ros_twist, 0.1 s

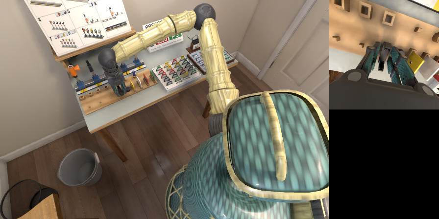R 635 -363 33, 0 0 -100, -72 -70 0, 30. Base. Camera 232 148 817, 14 -49 -86, -97 -26 -1

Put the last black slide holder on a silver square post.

twist: {linear: {x: 0.000, y: -0.005, z: 0.004}, angular: {x: 0.00, y: 0.00, z: 0.00}}
gripper: {position: 0.000}
cmd_vel: {linear: {x: 0.000, y: 0.000}, angular: {z: 0.00}}
